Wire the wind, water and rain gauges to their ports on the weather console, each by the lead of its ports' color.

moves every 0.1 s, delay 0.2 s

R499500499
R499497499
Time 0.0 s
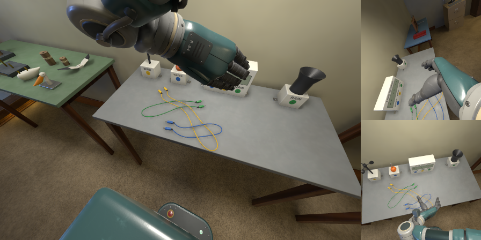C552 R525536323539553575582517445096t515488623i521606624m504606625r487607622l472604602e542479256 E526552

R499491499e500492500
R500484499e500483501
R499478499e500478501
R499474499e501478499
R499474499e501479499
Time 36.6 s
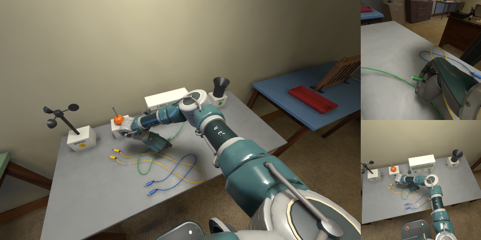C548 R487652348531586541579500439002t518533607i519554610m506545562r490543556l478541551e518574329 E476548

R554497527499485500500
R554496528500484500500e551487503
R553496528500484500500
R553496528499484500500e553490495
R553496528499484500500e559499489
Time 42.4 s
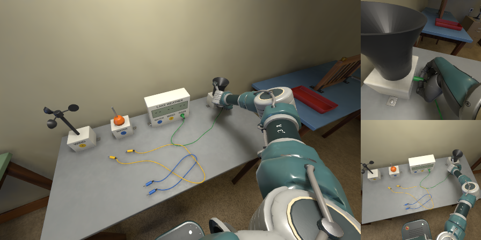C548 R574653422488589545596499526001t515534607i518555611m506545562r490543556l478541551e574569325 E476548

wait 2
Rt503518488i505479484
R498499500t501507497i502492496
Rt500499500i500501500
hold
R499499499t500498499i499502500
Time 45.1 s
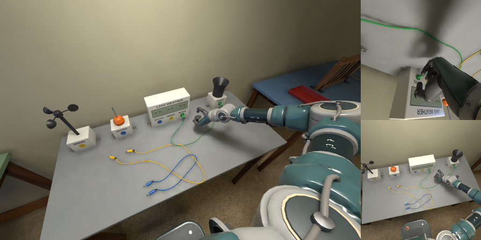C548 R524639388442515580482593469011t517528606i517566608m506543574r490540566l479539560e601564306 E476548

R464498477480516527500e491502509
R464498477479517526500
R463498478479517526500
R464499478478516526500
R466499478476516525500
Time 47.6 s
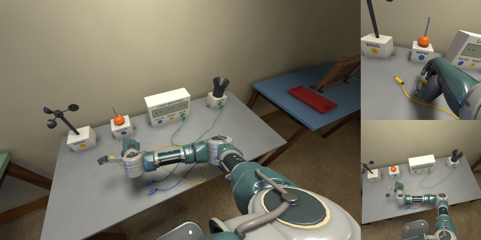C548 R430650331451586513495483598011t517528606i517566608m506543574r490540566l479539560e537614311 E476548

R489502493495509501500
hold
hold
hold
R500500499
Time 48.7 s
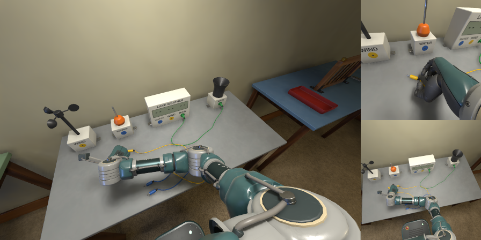C548 R420654326450586510520500598010t517529606i518565607m506543574r490540566l479539560e522618304 E476548

R491516505t500497502i499503502m500500502r500500501l500500501
R495514502
R497511499
R498507499
R499503499
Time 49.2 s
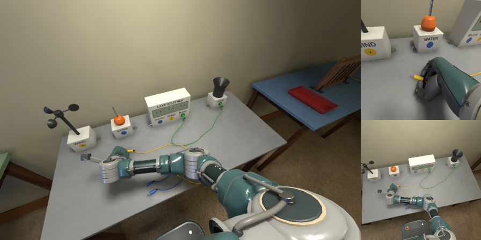C548 R416662329450586510520500598005t518532606i518562607m506543574r490540566l478539559e518618302 E476548

R500501499
hold
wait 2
Ri500500501m500501500
hold
hold
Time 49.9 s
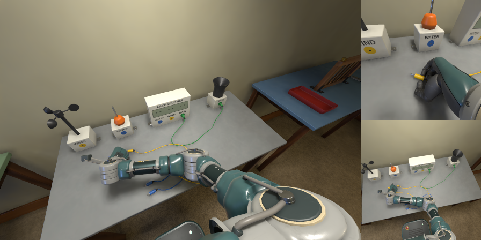C548 R416663329450586510520500598007t518531606i518563607m506543575r490540566l478539559e518619302 E476548

hold
hold
Rt500502500i500498500m500499500
Rt500505500i501495500
R500501499500499500500
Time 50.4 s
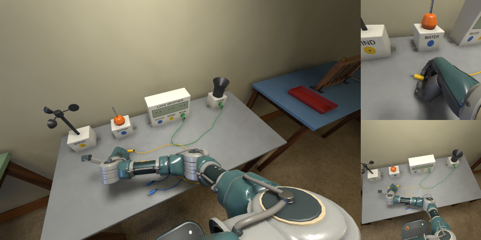C548 R416663329450586510520500598007t518531606i518563608m506544574r490540566l478539559e518619302 E476548

Ri500495500
Rt500499499i500499499
Rt500502498i500496498m500500498r500500499l501500499
Rt500506496i501493496m500500497r500500497l501500497
Rt500508496i501492496m500500497
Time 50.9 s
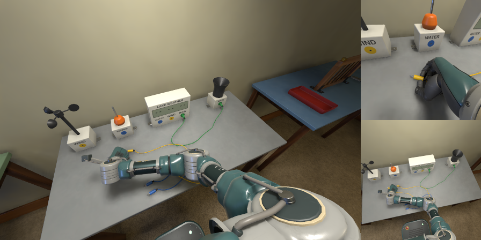C548 R416663329449586510519500598002t518534607i518559608m506543574r490540566l478539559e518619302 E476548

Rt501509496i502492496m500500497r500500497
Rt500506498i501495498m500500497r500500497l501500498
R500499499t500503499i500497499m500500497l501501498
R499496499i500497499m500500497r500500497l500501498
R499492499m500500497r500500497l500500498e499496505
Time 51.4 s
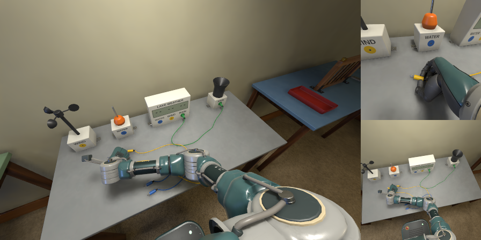C548 R416663329450586510519500598000t518535605i519557607m507543570r490540562l479539556e518619302 E476548

R499485499m500500497l500500498e499494507
R500481500
R500481499m500501498r500501499l500501499
R500483499
R500489499
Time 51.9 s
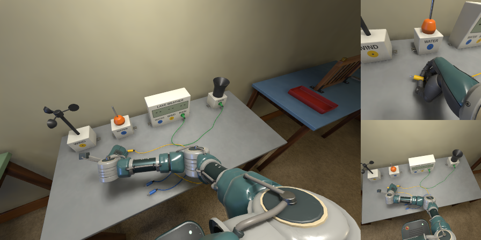C548 R416658329449586510519500598001t518534606i519558607m507543565r491540559l479540553e518617304 E476548

Rm500501499r499501499l500501499
hold
hold
R509499503500504500500r500502499
R520499509500508500500
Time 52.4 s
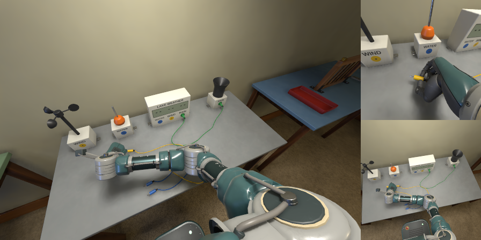C548 R416653329449586510519500598002t518534606i519558607m507545564r490541557l478542552e518616305 E476548

R534498516500512500500e520501505
R545497521500516500500e526501506
R550497525500518500500e528502504
R552498525500519499500t501504498i501496498e528502502
R552497525500520499500t501505498i501495498e527501502
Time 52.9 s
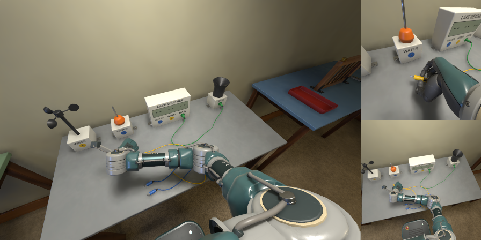C548 R433652337452586520539500592002t518534606i519558607m507545563r490543556l478542552e526617306 E476548

R552497525500520499500t501506497i501494497e526500502
R552497525500519499500t501507497i501493497m500500499e526499501
R551497525500519499500t501508496i501493496r500500499l500500499e525498501
R551497525500519500500t501507497i501494497e524497501
R551497525500519500500e523496501
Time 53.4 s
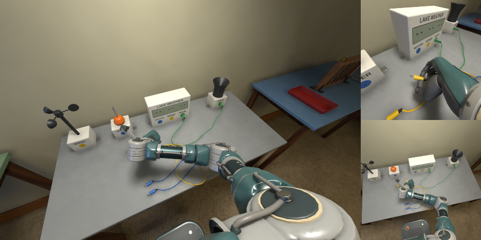C548 R462650352463586535569500572001t518534606i519557607m507545563r490543556l478542552e541617307 E476548

R551498527500520499500t500503499i500497499e520495501
R549500528500520499500e516495502
R541503530500518499500m500500501r500500501l500500501e510495502
R531506531500515499500e503496503
R514509525500509500500e495497504
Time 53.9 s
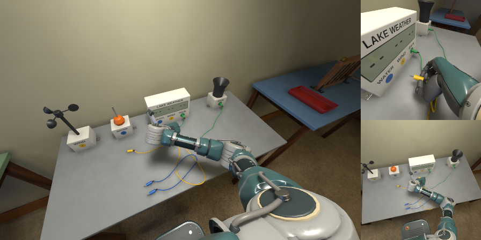C548 R489650368478586546590500543002t518534606i518557608m507545563r490543556l478542551e553615308 E476548

R500510516t500504498i501496498l501500500
R496505508t500505497i501495497
Rt500504498i501497498
hold
hold
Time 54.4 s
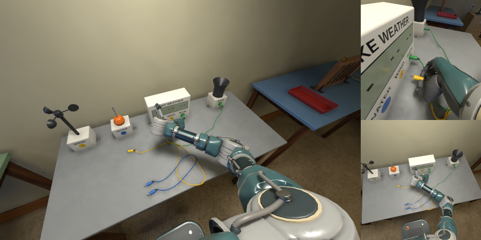C548 R495654378483586548595500532002t518534606i519557608m507545563r490543557l478542551e552614309 E476548

hold
hold
hold
R498500501
R496500505
R494499508501500500500
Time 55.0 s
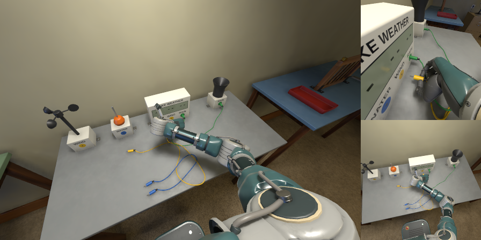C548 R495654378483586548595500533002t518534606i519558608m507545563r490543557l478542551e551614309 E476548

R494499509
R495499508
R497499505
R498499503
R498499503
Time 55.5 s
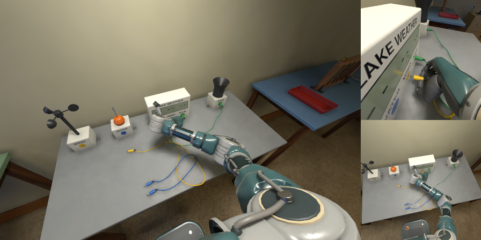C548 R492654383483586548595500533002t518534606i519558608m507545563r490543557l478542551e548613310 E476548

R498499503
R498499502
hold
Rt501504499i500496498
Rt501505498i500495497
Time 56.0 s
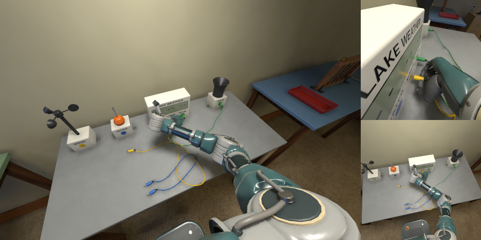C548 R492654385483586548595500532002t517534606i519558607m507545563r490543557l478542551e546613311 E476548

Rt502506498i501494497r500500499
Rt502509496i502492496
R499500500t503515492i503486492m500500501r500500501
Rt503522486i504480486r499500501
R498499501m500500499r499500500
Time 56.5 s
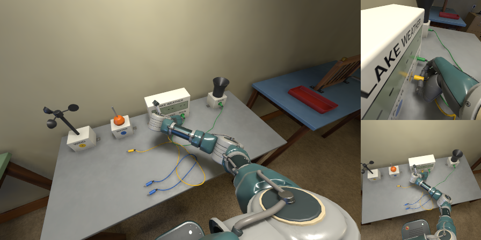C548 R492654385483586548595500533001t518535606i519557607m507545563r490543556l478542551e546613311 E476548

Rt504523485i505479485m500500499
R498499502
R498499503500501499500
R498499504500503499500r500501499
R497499504501505500500
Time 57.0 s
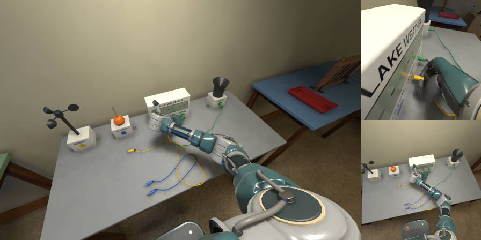C548 R491654386483586548595500532001t518535606i518557607m507545563r489543557l478542551e545613311 E476548

R496498506501505500500
R496498507500505500500
R496497508500505500500
R496497508500505500500
hold
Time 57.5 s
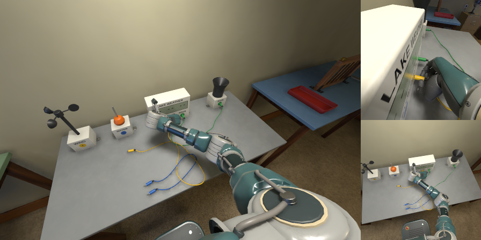C548 R490654388488586549597500524000t516536605i518558608m507545563r490543556l478542551e540612313 E476548

R497498506
hold
hold
R498498503501499500500
R499499500501497500500
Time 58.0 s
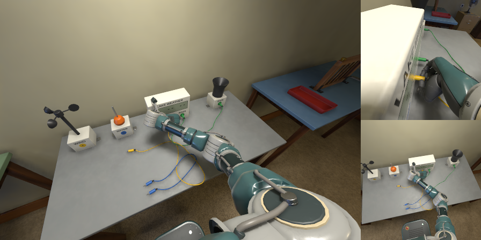C548 R490654389490586549598500521000t515536605i518558608m507545563r490543556l478542551e537612313 E476548

R500499499500497500500
R500499498500498500500
R499499498
R499499498
hold
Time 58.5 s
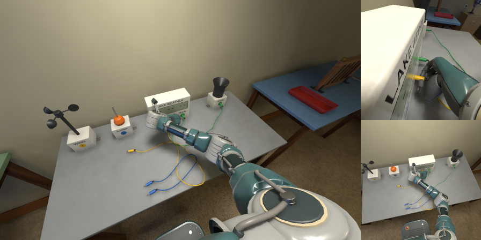C548 R490654387488586550597500525000t516536606i518557608m507545563r490543556l478542551e540613312 E476548

hold
R499499500t502512493i503488493
R498499500t499500500i500499500
Rt499499500i499501500
R498499500t500498500i497501500
Rt501498500i499502500
R500498497t501497501i500502500
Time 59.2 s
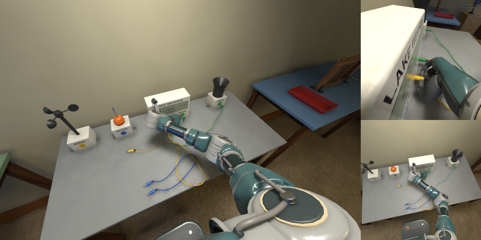C548 R490654387488586550597500525002t516535606i519559608m507545563r490543556l478542551e540613312 E476548

R503491491t500494501i499507499m500499504r500498503l500498502e510497502
R508483483t501495501m500498507r500499503l501497503
R513476471t501497499m500498508r500498506l501498506
R517475461t501499499i500501500m500500506l500500504
R515480464500499500500i500499500m500501504l500500503
